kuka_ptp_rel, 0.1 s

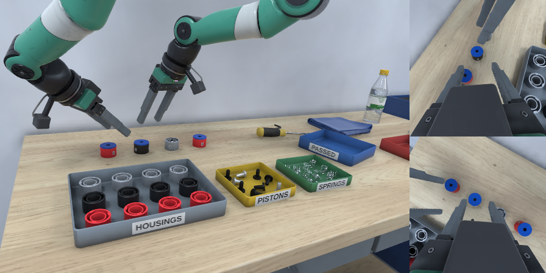R joints -49 -6 84 0 -51 12, 221 53 97, 29 34 -89, 61 -78 -9, 47. L joints 49 -22 80 -133 75 59, 174 137 86, 45 -56 -69, -78 -63 0, 60. Torso joints 605. Base. Camera -533 108 328, 91 -25 -34, -23 -97 7

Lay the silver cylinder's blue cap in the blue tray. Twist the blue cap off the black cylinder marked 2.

R: PTP_REL {A1 -0.44, A2 2.06, A3 -2.90, A4 -0.13, A5 -0.84, A6 3.03}
L: PTP_REL {A1 -5.59, A2 1.11, A3 -3.22, A4 2.75, A5 -4.89, A6 1.27}
